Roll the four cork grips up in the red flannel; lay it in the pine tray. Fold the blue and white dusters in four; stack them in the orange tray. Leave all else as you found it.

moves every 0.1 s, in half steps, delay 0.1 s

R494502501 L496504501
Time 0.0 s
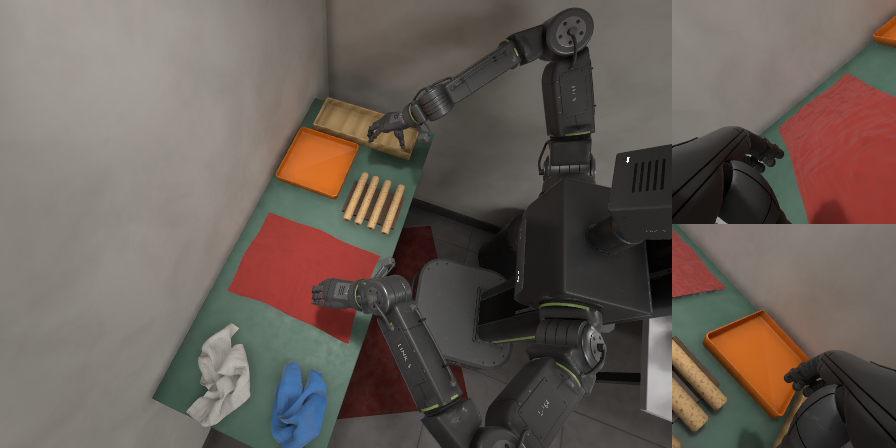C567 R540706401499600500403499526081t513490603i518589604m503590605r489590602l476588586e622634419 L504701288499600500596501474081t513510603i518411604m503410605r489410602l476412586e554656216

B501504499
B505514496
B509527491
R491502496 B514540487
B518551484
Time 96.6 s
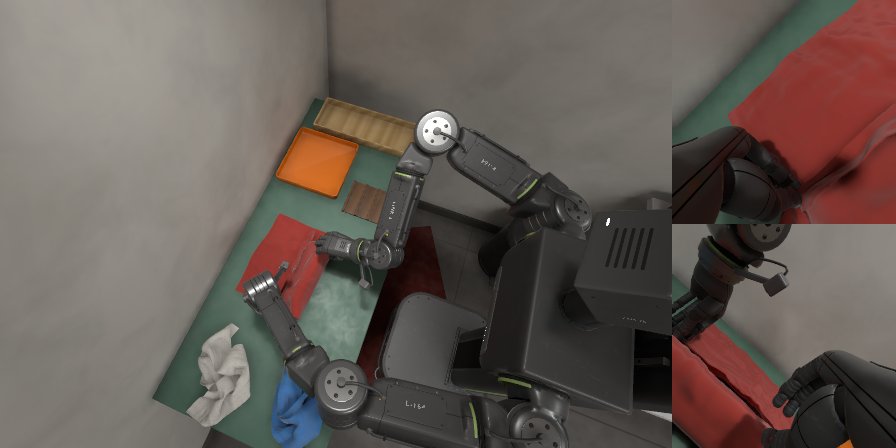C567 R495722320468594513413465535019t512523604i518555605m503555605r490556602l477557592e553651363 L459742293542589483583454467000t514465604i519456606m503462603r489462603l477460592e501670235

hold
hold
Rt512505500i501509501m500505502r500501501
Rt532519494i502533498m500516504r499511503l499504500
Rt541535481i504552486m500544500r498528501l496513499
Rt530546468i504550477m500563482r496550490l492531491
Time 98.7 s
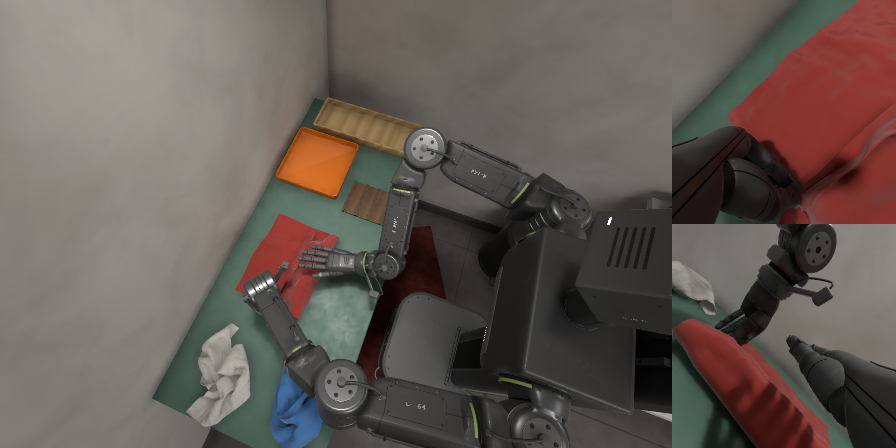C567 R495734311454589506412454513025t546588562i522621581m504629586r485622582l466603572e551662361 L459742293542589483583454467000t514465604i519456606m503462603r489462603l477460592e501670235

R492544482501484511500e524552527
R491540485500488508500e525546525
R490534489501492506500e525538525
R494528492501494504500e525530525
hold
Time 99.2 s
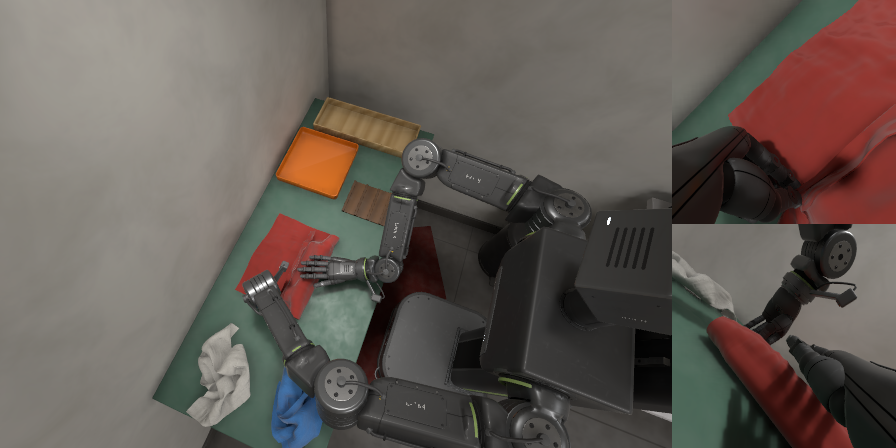C567 R494742307448585502415448504025t546588562i522621581m504629586r485622582l466603572e553675363 L459742293542589483583454467000t514465604i519456606m503462603r489462603l477460592e501670235

hold
R496506499
hold
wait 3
R496506499
Re520504526
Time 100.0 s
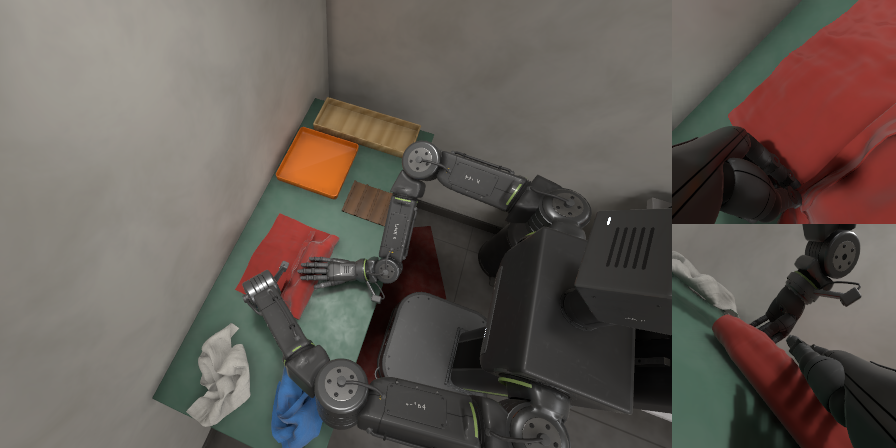C567 R494743307447585502415447502025t546588562i522621581m504629586r485622582l466603572e554678363 L459742293542589483583454467000t514465604i519456606m503462603r489462603l477460592e501670235

R496508499
R496510499e528516529
R496510499e526514527
R496512499e528516528
R496512499e527516525
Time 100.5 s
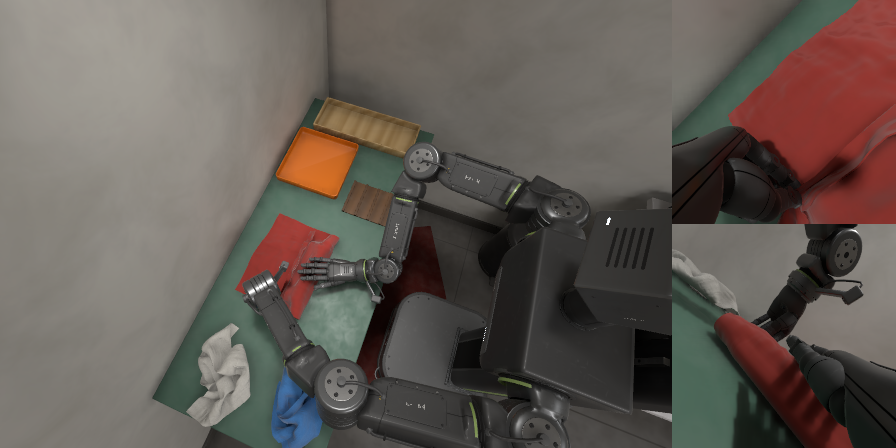C567 R494744307447585502415447502025t546588562i522621581m504629586r485622582l466603572e556681364 L459742293542589483583454467000t514465604i519456606m503462603r489462603l477460592e501670235

R496512499e525512525
R496510499e521508522
R498510500
R498510500
R496512499
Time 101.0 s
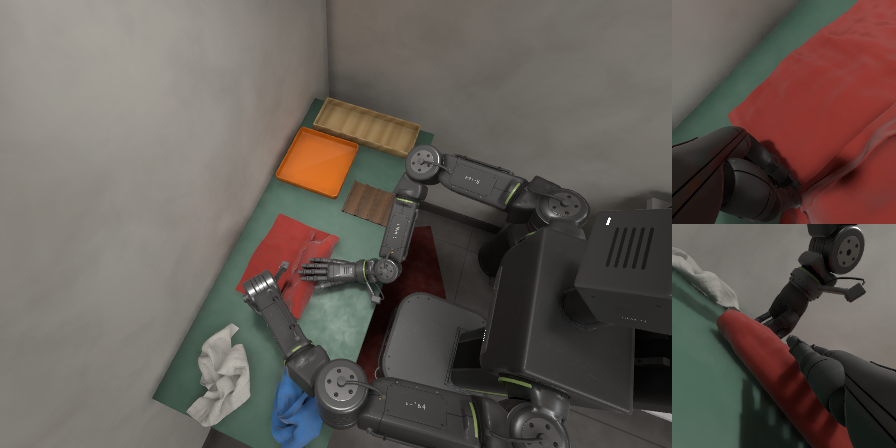C567 R494745307447585502415447502025t546588562i522621581m504629586r485622582l466603572e558685365 L459742293542589483583454467000t514465604i519456606m503462603r489462603l477460592e501670235

R496512499498500500500
hold
R496510499
R496510499
R496512499
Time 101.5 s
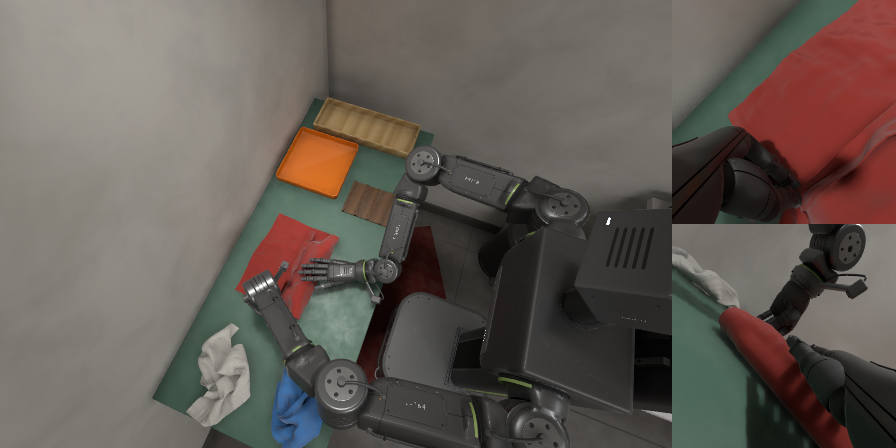C567 R494747307447585501415447503025t546588562i522621581m504629586r485622582l466603572e559686365 L459742293542589483583454467000t514465604i519456606m503462603r489462603l477460592e501670235

R496512499
R498512500
R498510500
R498510500
R496508499
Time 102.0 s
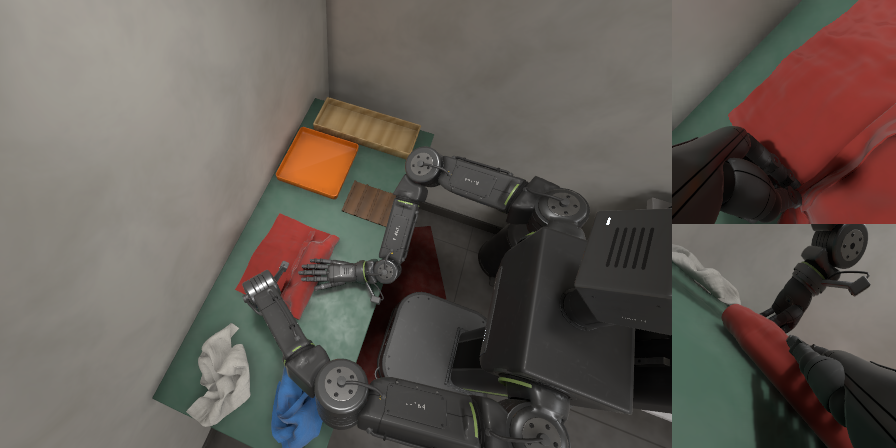C567 R494748307447585501415447503025t546588562i522621581m504629586r485622582l466603572e559687365 L459742293542589483583454467000t514465604i519456606m503462603r489462603l477460592e501670235

hold
Ri500499501
hold
Ri500498501
hold
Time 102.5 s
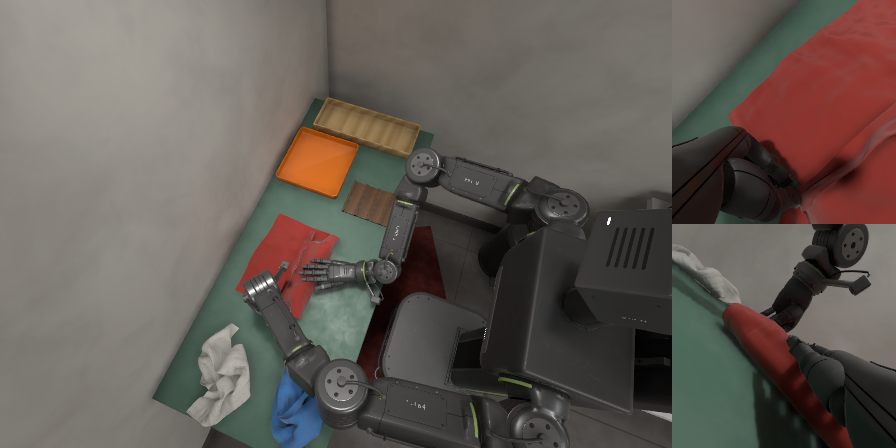C567 R494748307447585501415447503025t546588562i522621581m504629586r485622582l466603571e559687364 L459742293542589483583454467000t514465604i519456606m503462603r489462603l477460592e501670235

hold
hold
Ri500498502 Lm501507496
Lt503473485i498516492m501501498r500496500l499496500
Ri500498503 L493502502t500494496i499500499m500491501r500491500l499490501
L491500502t499510500i500491499m499486501r499485500l499484501
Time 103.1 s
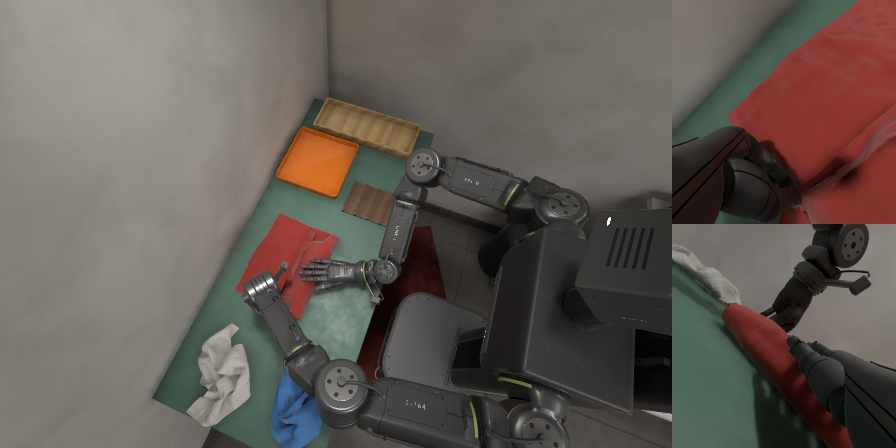C567 R494748307447585501415447503024t546588562i523620581m504629586r485622582l466603571e559687364 L459742293542589483583454467000t513464604i517455606m504460603r489460602l476458592e501670235

Lt499514501i500489499m499484502r500489500l501489500
Ri500499502 L491498502t499515501i500490499m500488501r500492500l501494499
L489496501500502502500t499506501i500496500m500496501r501496500l501496499
R496506499 L487490501501504504500t500501500
L484486498502506507500r500499500
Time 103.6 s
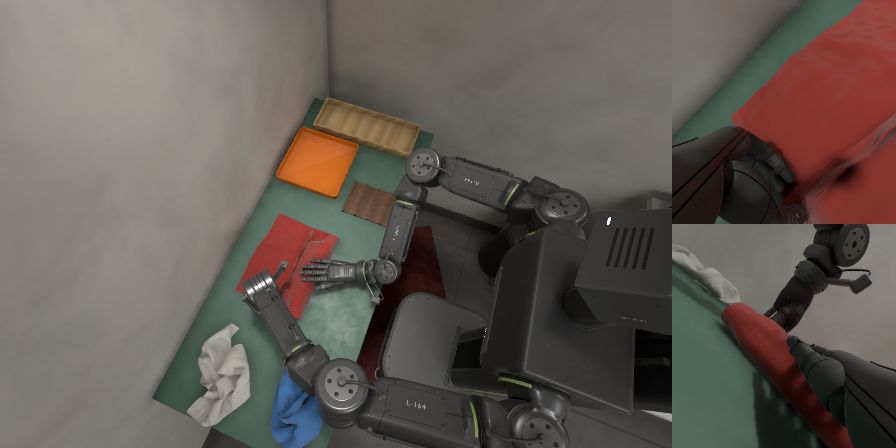C567 R494748307447585501415447503025t546588562i523621581m504629586r485622582l466603571e559687364 L459740293542589483583455467022t512478605i518444605m503444605r490445602l477443592e501670235

L481480495504508507500
L479476495504510507500
Ri500498502 L477476494504510507500
L478478490506514510500
Ri500497502 L479480485508518510500
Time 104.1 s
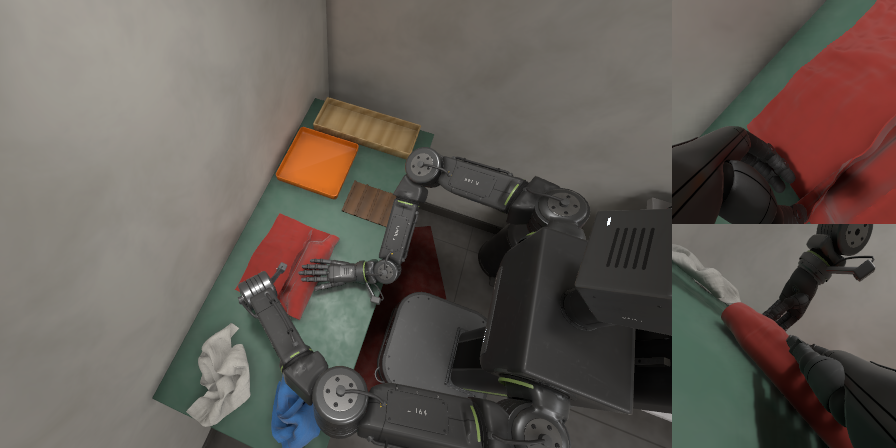C567 R494748307447585501415447503025t546588562i523621581m504629586r485622582l466603571e559688364 L456735292536592483583460461020t513477604i518444605m503444606r489445602l477442592e500667232

L483482477511526513500
L485484469515530514500
L486488466517534514500
Ri499498503 L484488463517534514500
L484488463515536516500
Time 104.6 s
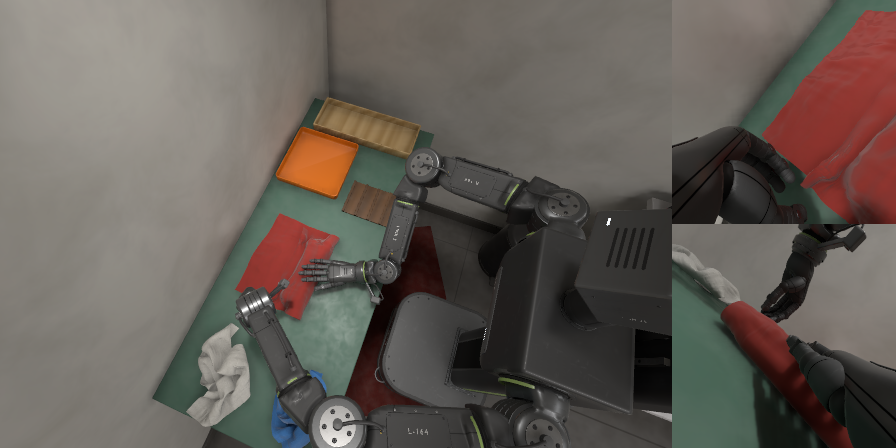C567 R494748307447585501415447503024t546588562i523620581m504629586r485622582l466603571e559688364 L453731287523596486577473442020t513477604i518444605m503444606r489445602l477442592e499664221

L484488463515536516500
L484488463515536516500
L484490463517534514500
L484490463517534514500
L485490461517534514500
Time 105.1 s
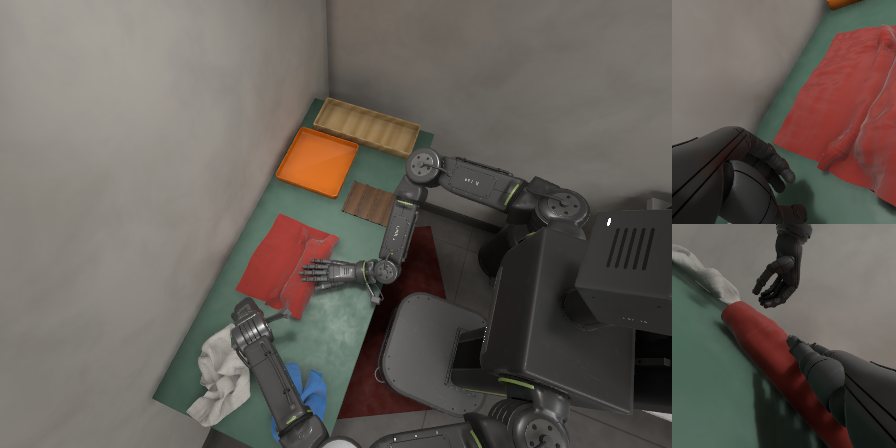C567 R494748307447585501415447503024t546588562i522620581m504629586r485622582l466603571e559687365 L450728279508599492562489422020t513477604i518444605m503444606r489445602l477442592e500665207

L484492463516534512500
Ri500498502 L486498464516534510500
L488504466515532508500
L490510467515532506500
L489512469516532504500
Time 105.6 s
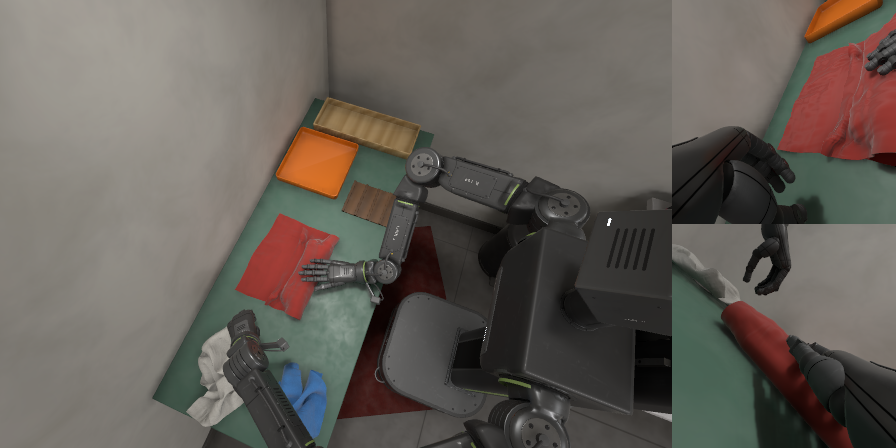C567 R494748307447585501415447503024t546588562i523620581m504629586r485622582l466603571e559688365 L449726272499600503543503410020t513477604i518444605m503444606r489445602l477442592e503669197

L489514469514532503500e513514472
L489514469514530503500e513510474
L491514469514530503500e509512480
L492514467516530504500e509512480
L491516469514530503500
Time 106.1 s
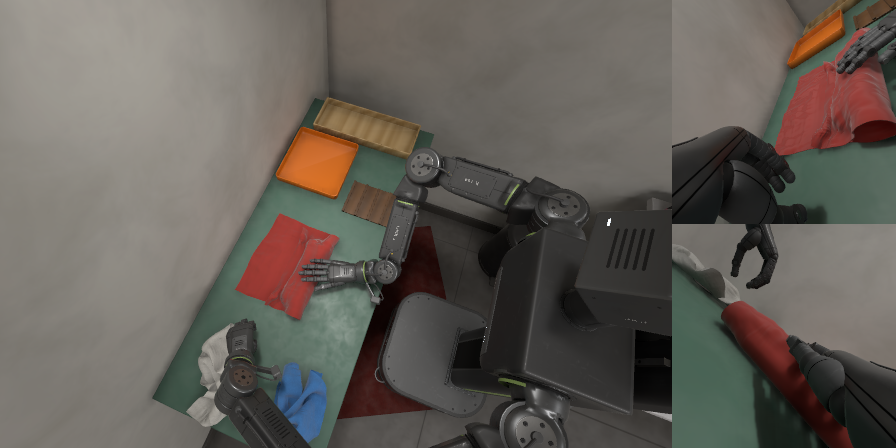C567 R494748307447585501415447503024t546588562i523620581m504629586r485622582l466603571e559688365 L448728266498599513522513403020t513477604i518444605m503444606r489445602l477442592e505675193

L490514473512526503500
L491512479510520502500
L491508487506514501500
hold
Ri499499502
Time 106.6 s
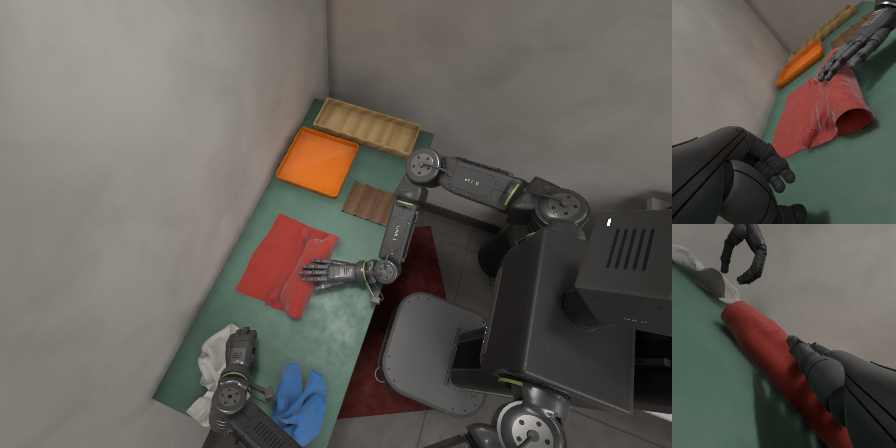C567 R494748307447585501415447503024t546588562i523620581m504629586r485622582l466603571e559688365 L448730262498598521506521402020t513477604i518444605m503444606r489445602l477442592e506680193

hold
hold
Ri500498503
hold
L492506498
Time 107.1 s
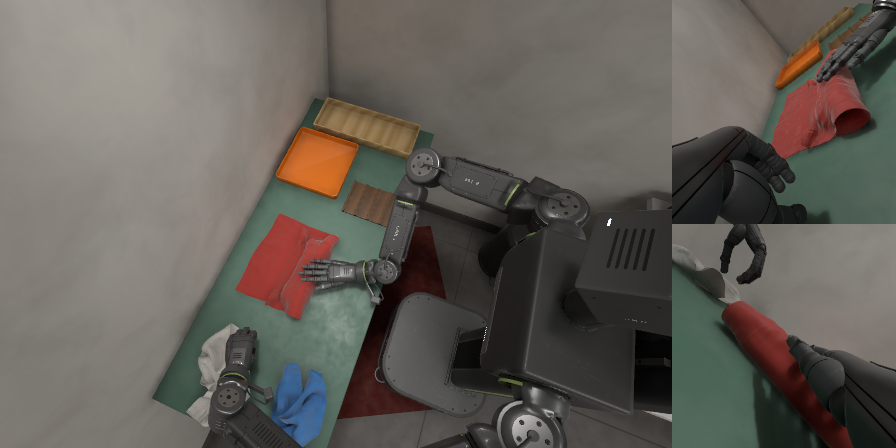C567 R494748307447585501415447503025t546588562i522621581m504629586r485622582l466603571e559688365 L448730262498598521505521402020t513477604i518444605m503444606r489445602l477442592e506680193

L490508498
hold
Ri500498502
hold
Ri500497503
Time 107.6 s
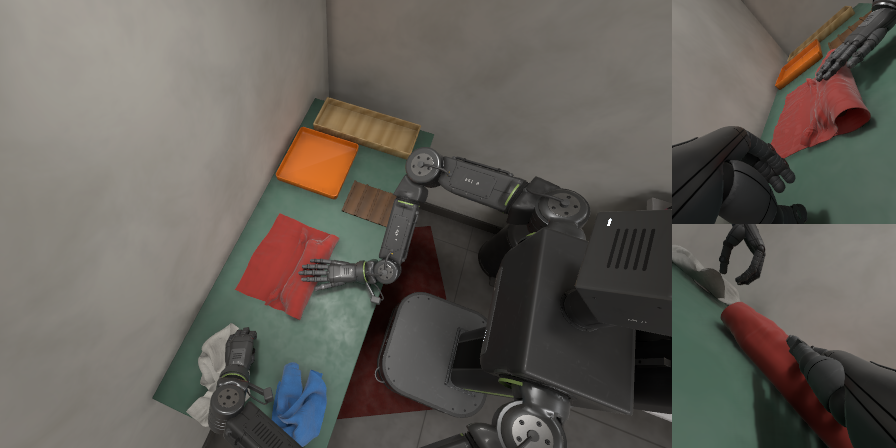C567 R494748307447585501415447503025t546588562i522621582m504629586r485622582l466603571e559688365 L448730262498598521505521402020t513477604i518444605m503444606r489445602l477442592e506680193

Ri500499501
hold
R496510499i501499500
R496510499501500496500i501499500
R498512500i500499500
R498512500501500494500i500499500
R499514498i500498500
R500512498501500494500
R503510495
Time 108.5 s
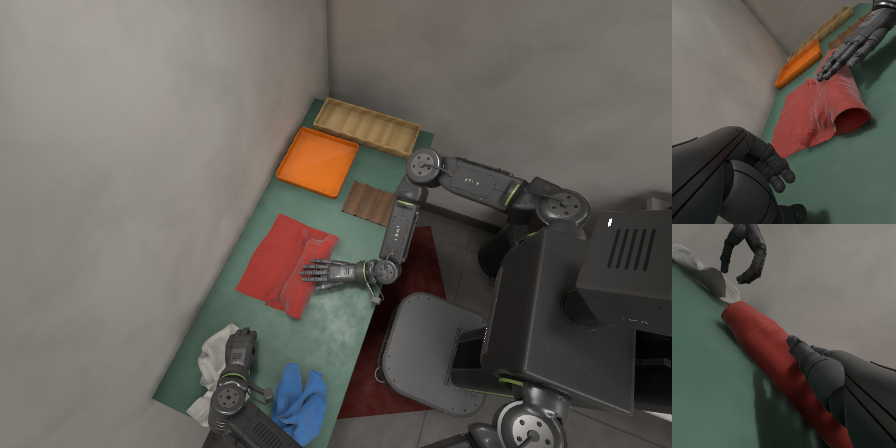C567 R494749307447585502415447503025t546588562i522622580m504629586r485622582l466603571e559688365 L448730262498598521505521402020t513477604i518444605m503444606r489445602l477442592e506680193

R508508494
R508508494l500499502
R510508494i501498502r501499501
R510508494i501498503l501498503
R510508494i500498503l501497504
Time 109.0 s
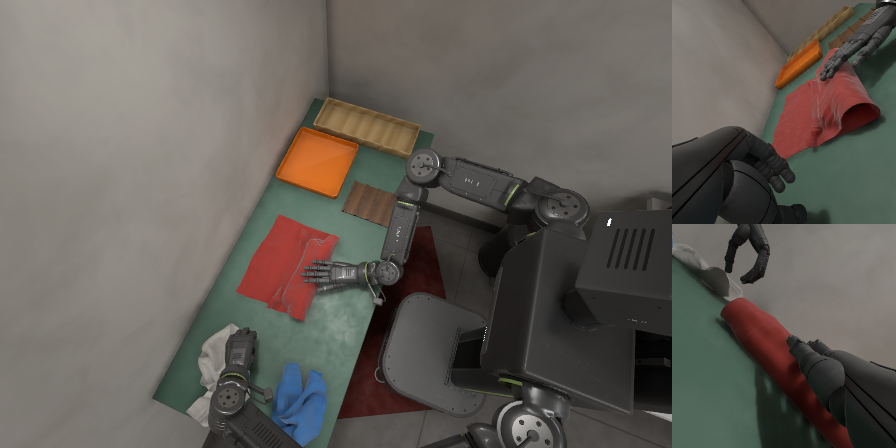C567 R496749306448586502414448502025t546588562i523621578m504629586r485622581l466605569e559688365 L448730262498598521505521402020t513477604i518444605m503444606r489445602l477442592e506680193

R510510494i500497504e523508522
R494504501500500500500i500496505l501496504e510490517
Ri500495507l501496505e510490517
Ri500494507l501496505
hold
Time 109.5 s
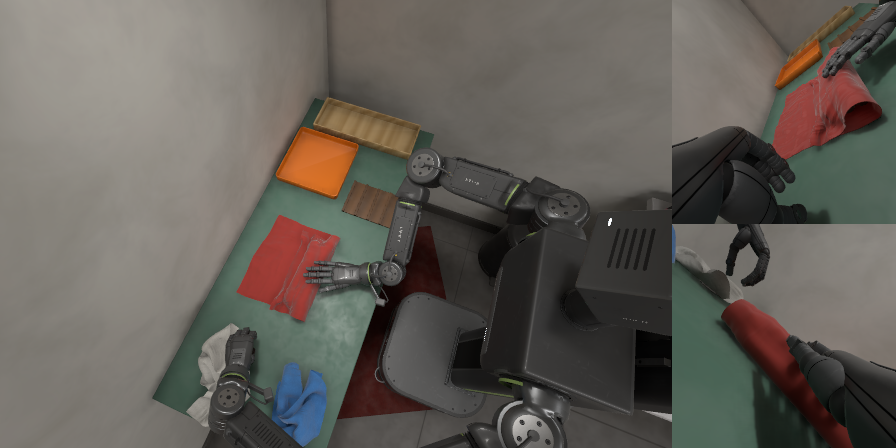C567 R497748306448585502415448502025t546588562i523621580m504629586r486621582l467603571e559688365 L448730262498598521505521402020t513477604i518444605m503444606r489445602l477442592e506680193

hold
Ri499497504
hold
R496502499l501498502
R496492499499500496500l501498501
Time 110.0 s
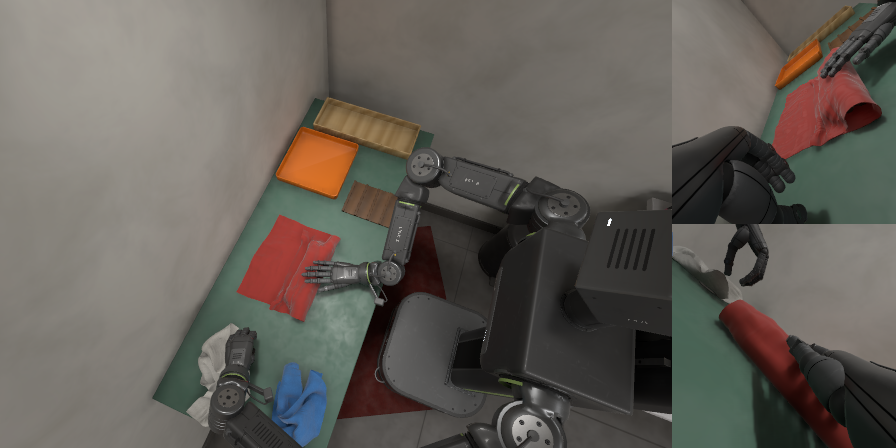C567 R496748306448585502415447502024t546588562i523620582m504629586r486621582l467603572e559688365 L448730262498598521505521402020t513477604i518444605m503444606r489445602l477442592e506680193

R496480499499500494500
R494468501499500494500l500499500
R489456510499504489500i500501499l499501499e507450529
R481450520498508483500i500503497l499502498e507438531
R469442534496514476500i500503497e506422532
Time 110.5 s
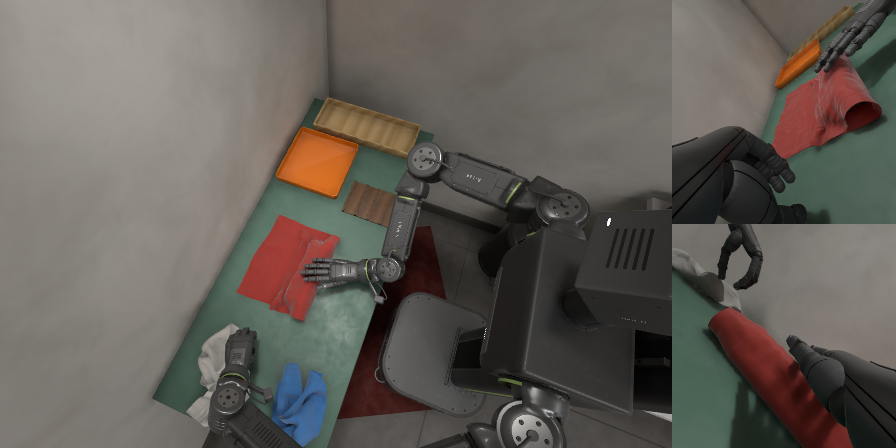C567 R496742307451587502413451504023t546588562i522618584m504629586r486621582l467601573e559684366 L448730262498598521505521402020t513477604i518444605m503444606r489445602l477442592e506680193

R460438546495520470500
R456434555496524466500i500500499
R456434555496524464500l500501500
R461442548496520468500
R469454536496516474500i500499500
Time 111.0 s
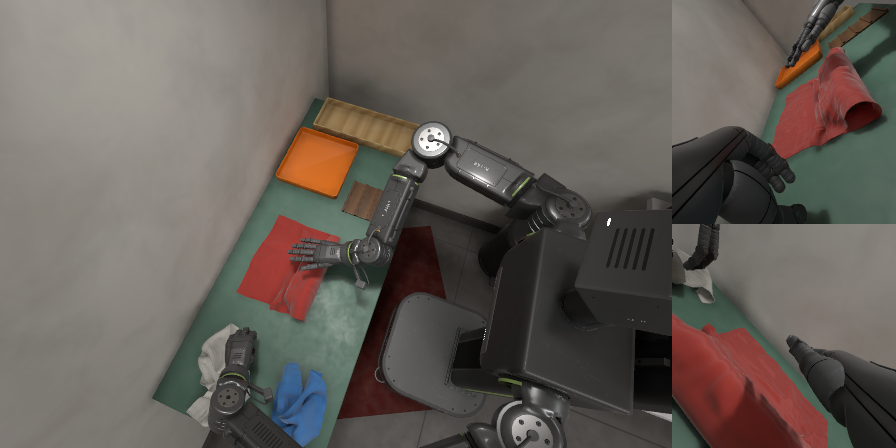C567 R489729317472596505406471518024t546588562i522619584m504629586r486621582l466604571e558670369 L448730262498598521505521402020t513477604i518444605m503444606r489445602l477442592e506680193

R480474522i501502497l500500499
R487488509
hold
Ri500503496
Rl500501498
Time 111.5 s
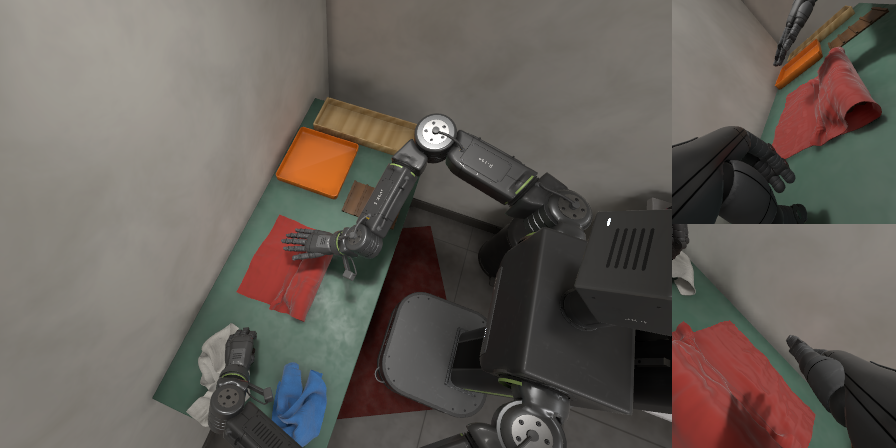C567 R486724320480598505405480523023t546588562i522618584m504629586r486621582l467602573e557664369 L448730262498598521505521402020t513477604i518444605m503444606r489445602l477442592e506680193

hold
hold
Ri500499500
R494506501i500502497
hold
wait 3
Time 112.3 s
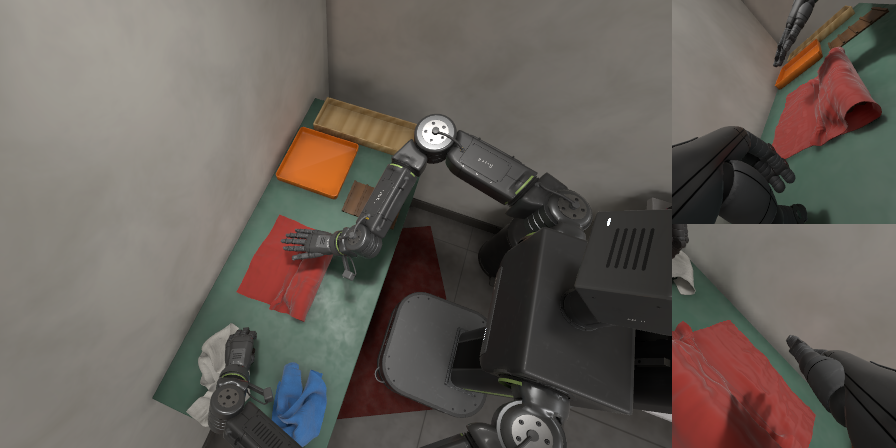C567 R486724321480598505405480523023t546588562i522618585m504629586r486621582l467602574e557664369 L448730262498598521505521402020t513477604i518444605m503444606r489445602l477442592e506680193

Rt503498501i500501498l500501498
Rt516484510i499495505m500495505r500499502
Rt518460525i497484513m500484512r501491508l501499501
Rt499436537i496476516m500471516r502485513l504495506
Rt463425533i497480512m499471513r503478514l507491508
Rt451441517i499489505m499480507r503483510l507490508
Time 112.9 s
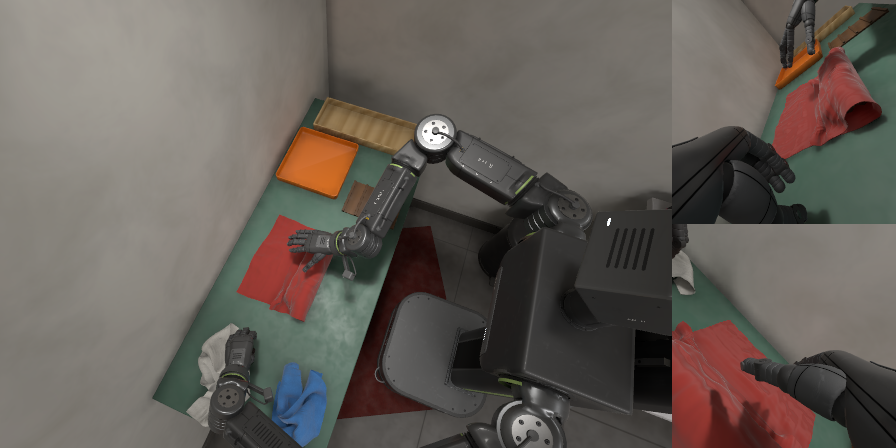C567 R486724321480598505405480523050t560538594i518596601m504606601r487610593l470597578e557664369 L448730262498598521505521402020t513477604i518444605m503444606r489445602l477442592e506680193

Rt466465503m500489503r502485507
Rt486484497r501491503
Rt492494498l501498501
Rl501499501
Rl501499501
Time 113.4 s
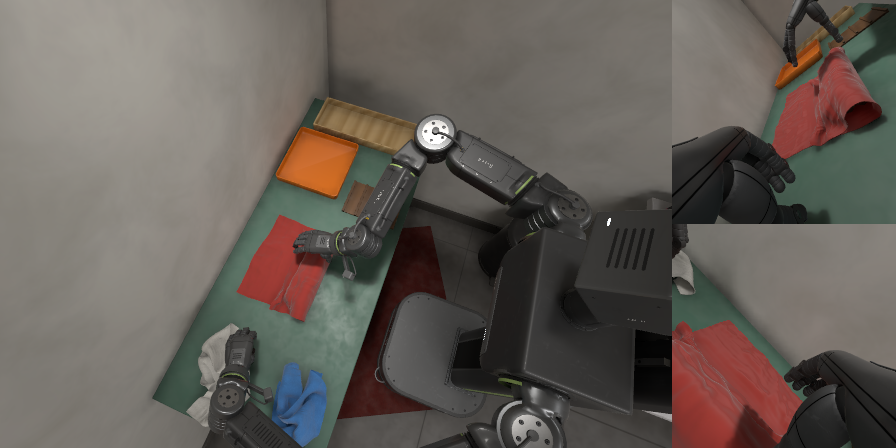C567 R486724321480598505405480523081t515490604i518589604m504590605r490590602l476588585e557664369 L448730262498598521505521402020t513477604i518444605m503444606r489445602l477442592e506680193

Rt499499500
Rl501500500
Rl500501500
R496504501500500498500t500504501i500491501m500495499r500495500l500497502 L493504502500498500500t500503500i500497500m500497500r500497500l500497500
R490504508499502498500t500510501i500486501m500490499r500489500l500493504e516482518 L490504508498492500500e504484483
R482502516499504496500t500514501i500485501m500488500r500487500l500490505 L487500519497482497500i500498500e499476487
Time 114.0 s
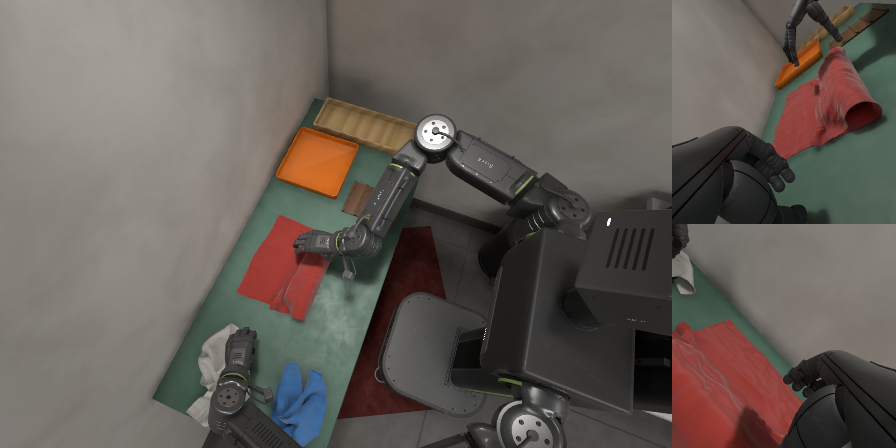C567 R486724321481598505405480523081t513492604i518583605m504587605r490587602l477585587e557664369 L448730262498598521506521402023t513478604i518443605m503443606r489443602l477441592e506680193

R471502528498506493500t500513500i500487500m500487500r500487500l500490504 L484498531493470496500
R465502535498506491500t500512500i500487500m500487500r500487500l500490502 L480494538491462494500
R461502540498506491500t500512500i500488500m500488500r500488500l500489501 L481494545491458496500
R461502542498506491500t500512500i500495500m500488500r500488500l500489500 L478492546491458496500
R459502541496506491500t500510500i500495500m500490500r500495500l500491500 L478492546491456496500
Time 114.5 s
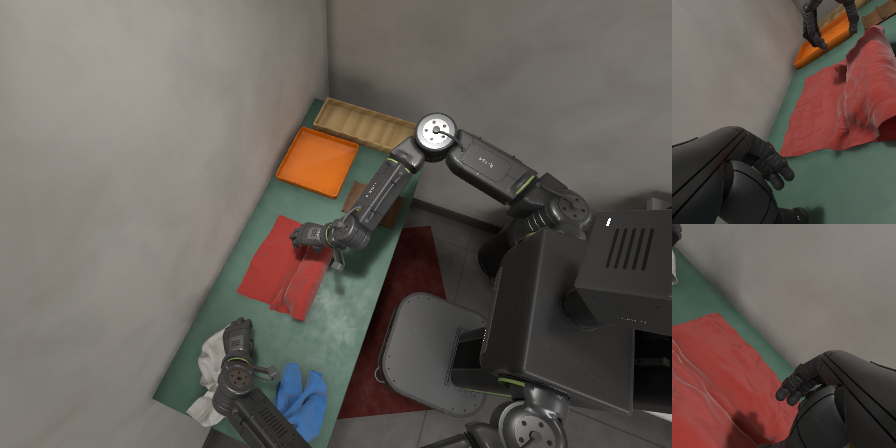C567 R481724327486599504405485527039t513512605i518562605m504567605r490566602l477568592e557662368 L446728269497599515528515405026t513480604i518442605m503441606r489442602l477439592e505677194

R459502541497506489500t500506499i500495499m500499500r500495500 L476492546491456496500
R459502541497508489500t500499500i500499500m500500501r500499500l501500500 L478492546491456496500
R459502539499508489500t500501500i500499500m500499500r500498500l500499500 L478492546491456496500
R459502541498508491500t501514497i500493499m500495499 L478492546491456494500e484434550
R459502541498506491500t500502500i500499500m500497500 L478492546491456494500e488434557
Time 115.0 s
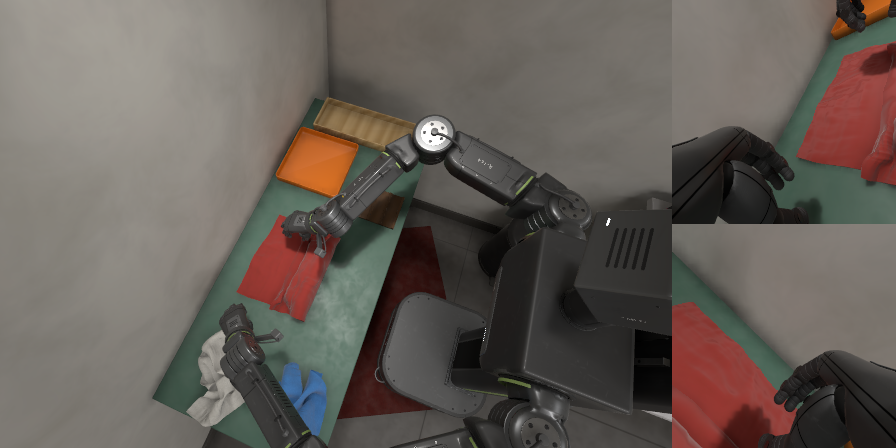C567 R474724335493600502406493532027t513519604i518558605m504560605r490560602l477561592e555662367 L443726278497600507556508418026t513480604i518442605m503441606r489442602l477439592e502669201

R459502541498506491500 L478492546491456494500
R459504539498506491500i500504501 L478492548493456496500
R460508537498506493500 L479498551493458496500
R461516534499504496500e501500502 L482508555494462499500
R462524528e500500502 L485520560496466499500
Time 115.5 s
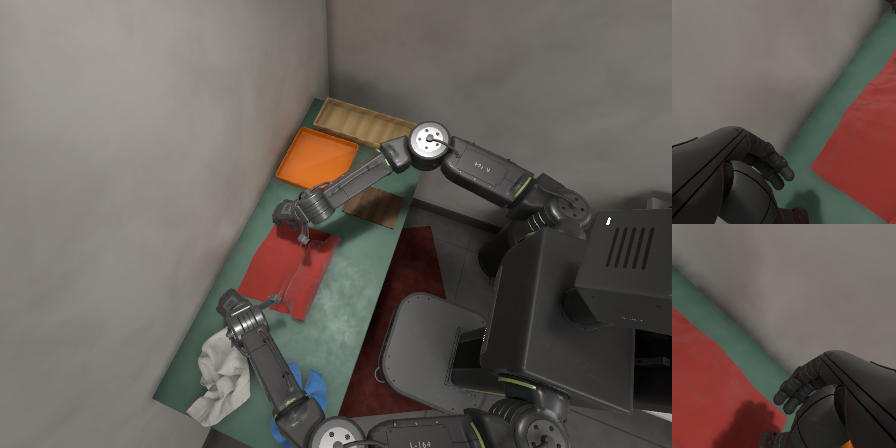C567 R467724343500600500407500536025t513521604i518558605m504558605r490559602l476560592e553663363 L440724288500600501579501438026t513480604i518442605m503441606r489442602l477439592e499662214

R465530526500502498500e500506500 L486528565500468500500e501488554
R465532524 L488532565500468500500e507496588
R466534522 L489534563500470500500
R467534517 L488534557500476500500
R474538512 L490538541500482500500
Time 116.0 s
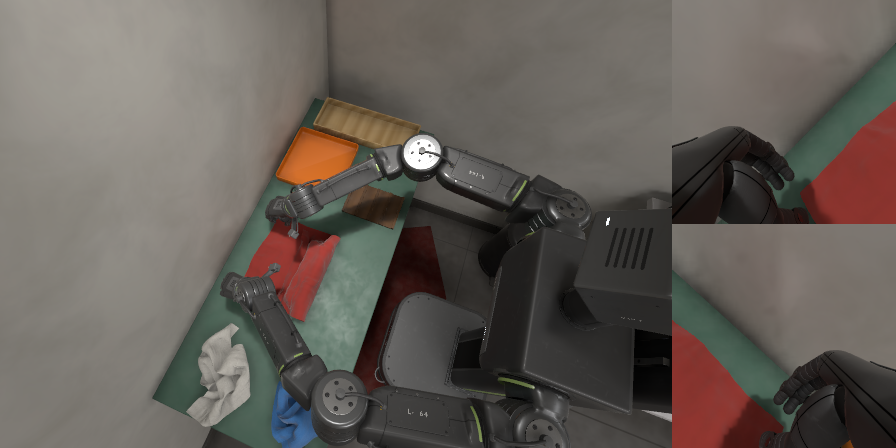C567 R460729348501600500407501537025t513520604i518558606m504558605r490559602l476560592e549667358 L438729300500600500591500458026t513480604i518442605m503441606r489442602l477439592e500664230

R482538506 L490538524
R487540503 L493540511
R491540502 L493542504
R491538502 L495540505
R491534502 L493534504
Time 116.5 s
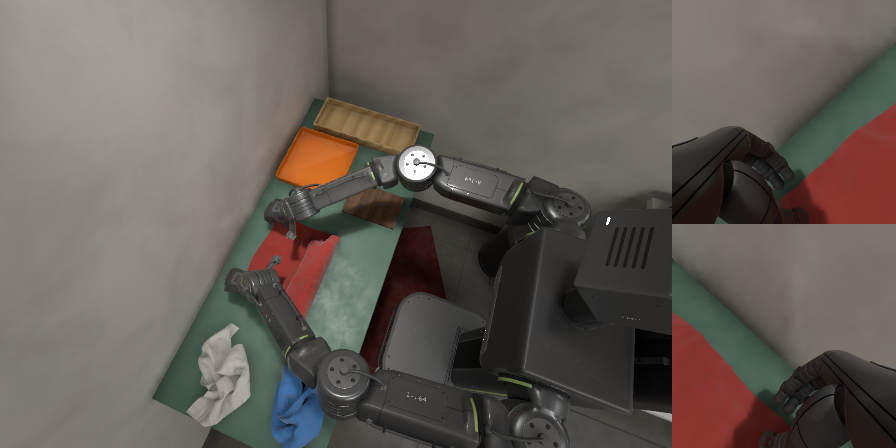C567 R459737350501600500407501537025t513520604i518558606m504558605r490559602l476560592e548672354 L438737304499600500593501463026t513480604i518442605m503441606r489442602l477439592e502670239

R492526500 L493526502
hold
hold
L493506502
hold
hold
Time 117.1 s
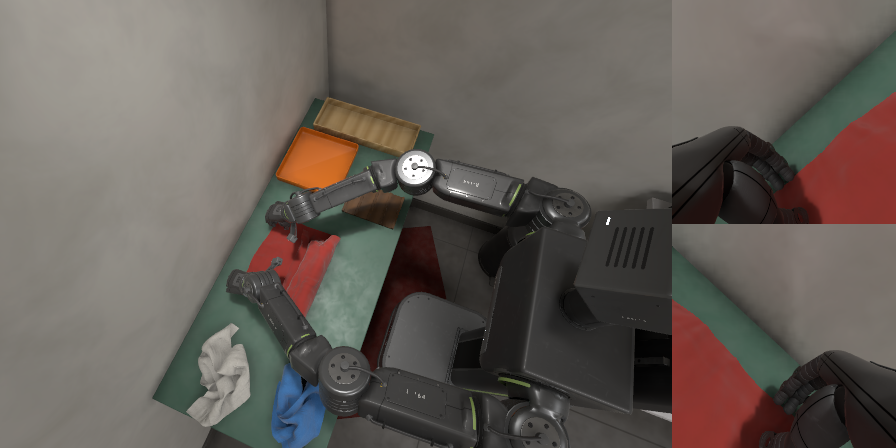C567 R459740349500600500407500537025t513520604i518558606m504558605r490559602l476560592e547675353 L438740304499600500593501463026t513480604i518442605m503441606r489442602l477439592e502673240

hold
hold
hold
L495504503
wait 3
L494506501
R491510502 L491510502
R489514501 L491514502500500498500
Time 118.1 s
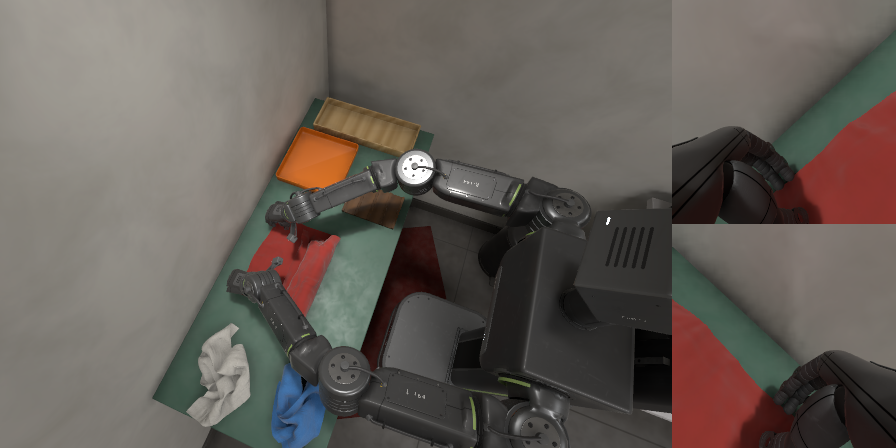C567 R459740350500600500407500537025t513520604i518558606m504558605r490559602l476560592e547675353 L438740304499600500593501463026t513480604i518442605m503441606r489442602l477439592e502672240

R489520503 L489520503
R487522503 L489522503
R489522503501500502500 L489520503
R489520503 L489518503
R489516501 L491516504
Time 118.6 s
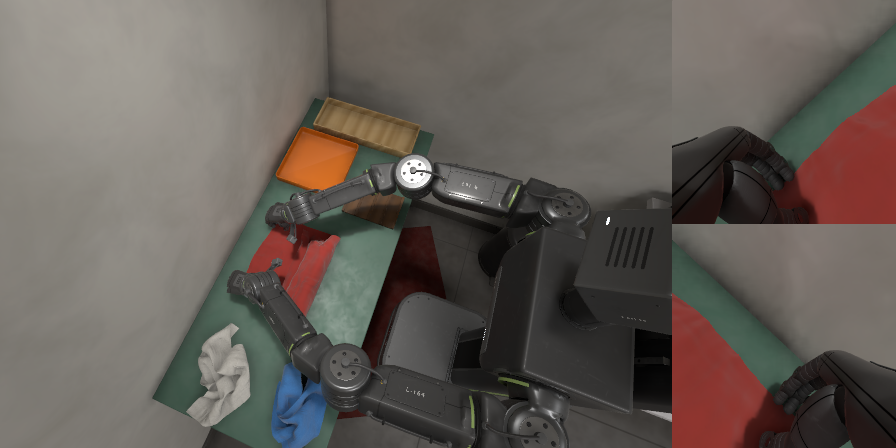C567 R458743350500600500407500537025t513520604i518558606m504558605r490559602l476560592e547677351 L437743304500600500593500463026t513480604i518442605m503441606r489442602l477439592e503675241

R491514502500500500500 L491514504
hold
R489512501m500501500
R489510501
hold
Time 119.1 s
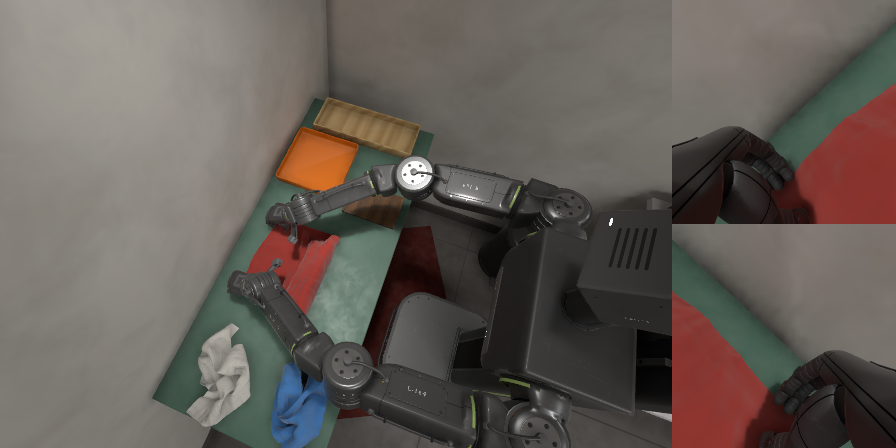C567 R458743350499600500407499537025t513520604i518558605m504558605r490559602l476560592e547678351 L437743304499600501593501463026t512480604i518442605m503442605r489442602l477439592e504676243

R489512501
Rm499501500
L491510502
R491510502
hold
Ri500501500m500501501
hold
Lm501500500
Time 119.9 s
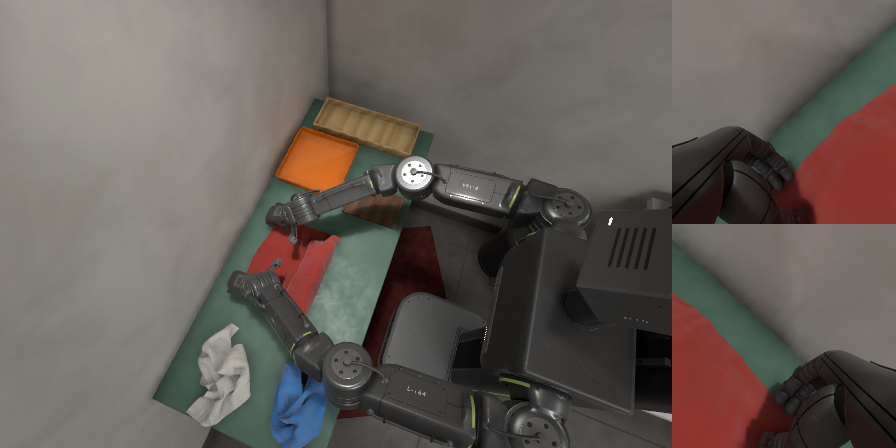C567 R458743350499600500407499537025t513520604i518558605m503559605r490559602l476560592e547678351 L437743304500600501593501463026t513480604i518442605m503442605r489442602l477439592e504676242

Rt500500501 Li500499500
Rt500501500i500499500m501499500r500499500l500498500 Lt500498500i500500501m500501500r500503500l500502500
Rt500505500i500495500m501495500r500495500l500495500 Lt500495500i500504500m500504500r500506500l500505500
R492510500t500505500m500495500l501494500 L493512502i500505500l500505500
R494510501500500498500t500505500i500495500m500495500r500495500l501494500 L495512503499500498500t500495500i500506500m500505500r500506500l500505500
R496510499t500505500i500495500m500495500r500495500l500494500 L498512501t500496500i500505500m500505500r500506500l500505500
R496510499t500506500i500495500m500495500r500495500l500494500 L498510500t500495500i500506500m500505500r500506500l500505500
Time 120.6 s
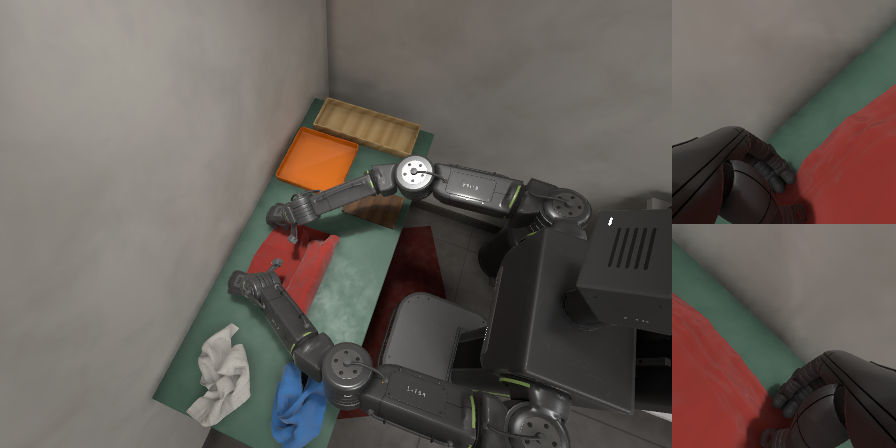C567 R458743350499600500407499537017t512524605i518554605m503554605r490554602l477554592e547678351 L437743304500600501593501463018t512476605i518446605m504446605r489448603l477445592e504676242

R496510499t500506500i500495500m500495500r500495500l500494500 L498512500t500495500i500506500m500505500r500506499l500505500
R496510499500500498500t500507500i500494500m500495500r500495500l500494500 L498512500t500495500i500506500m500505500r500506499l500505500
R498512500t500507500i500494500m500495500r500495500l500494500 L498510500t500495500i500506500m500505500r500506500l500505500
Rt500507499i500493499m500495500r500495500l500494499 L498512500499500498500t500494500i500507499m500505500r500505500l501505500
R496510499t500508499i500493499m500495500r500495500l501495499 L498512500t500493499i500502499m500505500r500504500l501505500
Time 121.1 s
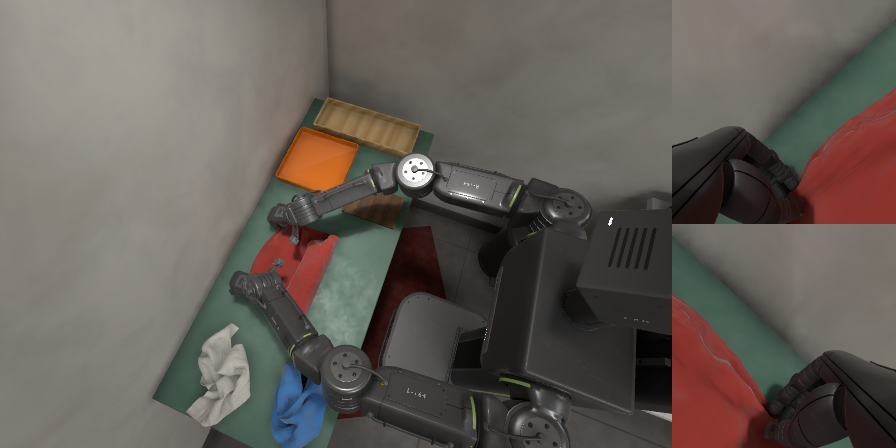C567 R459743349500600500407500537003t512531605i518546606m504546605r490546602l476545592e548677352 L438743304500600500593500463005t512471605i518453606m504453605r489458602l476453592e503675241

Rt500508499i500494499m500495500r500495500 Lt500493500m500505500l500505500
Rt500504499i500494498m500494499r500495500 L496510501t500493500m500505500l500504500
R494512501t502517494i498491497m500495498 Lt500493499m500501500
Rt504533485i497485493m501491495 Lt501483494i499510497m500506497
Rt507544474i497479488m501488492 Lt503468485i498518493m501510495
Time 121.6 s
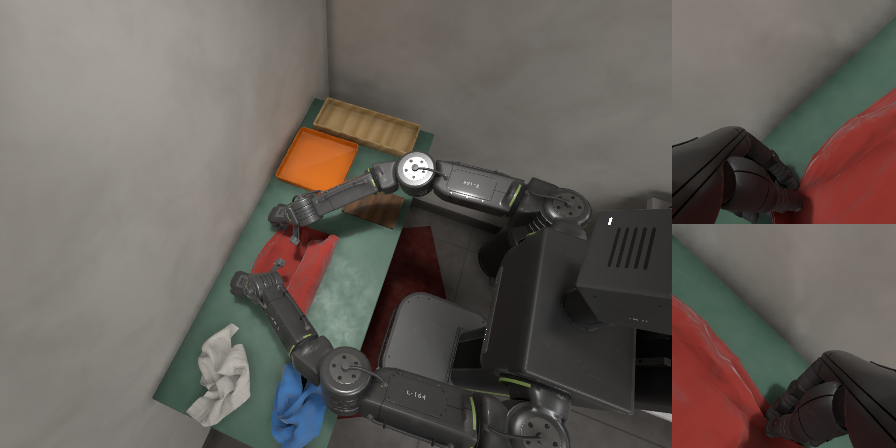C567 R460743349500600500407500537000t512532606i518540605m503541606r490539602l477540591e548677353 L439743304500600500593500463000t513466606i518454606m504457606r489461602l477460592e503674240

Lt506457473i498524488m501514492
R491512502t506542474 Lt505457474
hold
L491512502i497524488
hold
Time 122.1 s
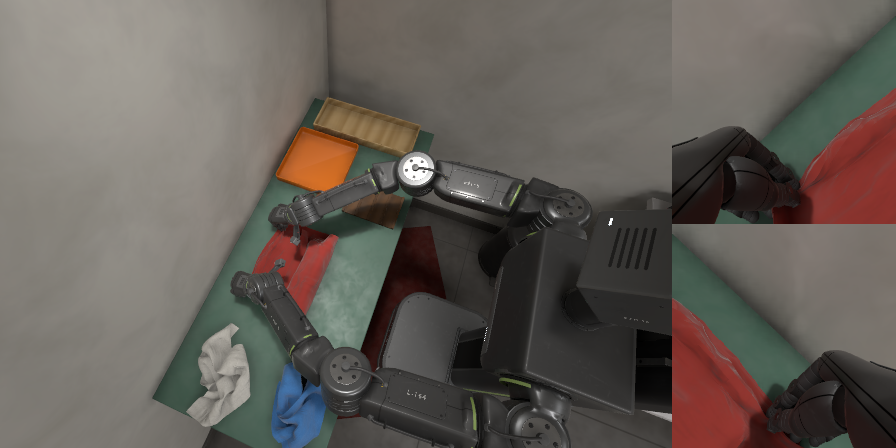C567 R460743349500600500407500537000t512536605i518542605m505542606r490538602l477540591e548677353 L439743304500600500593500463000t513463605i518454606m503457606r489461602l477460592e503674240

hold
hold
hold
R491508502 L491510502i497525487
R493504502 L494506501
R493498502 L494500501
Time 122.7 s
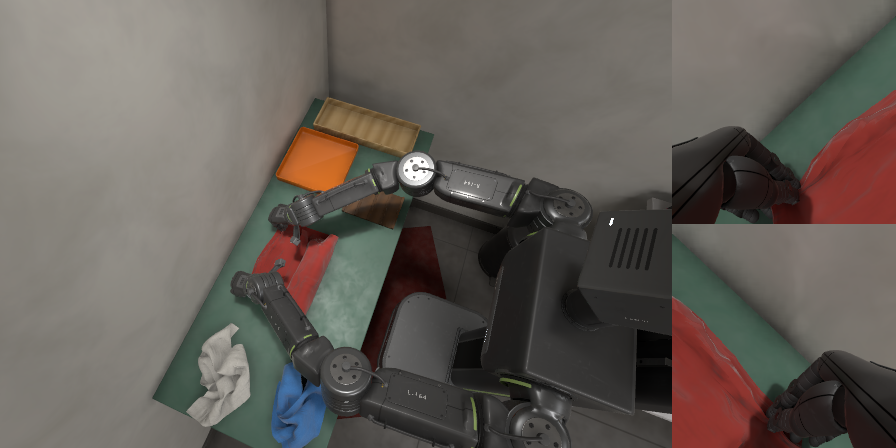C567 R460743349500600500407500537000t512536605i518542605m505542606r490538602l477540591e548677353 L440743304500600500593500463000t513461605i518454607m503456607r489461602l477460592e503674240

R495490503 L496492499
R500482500500500502500 L499484498500502502500
R504476499501500504500 L503478495501502504500
R509472496504500509500 L510474492504500509500
R512470495505500512500 L513470491505500512500
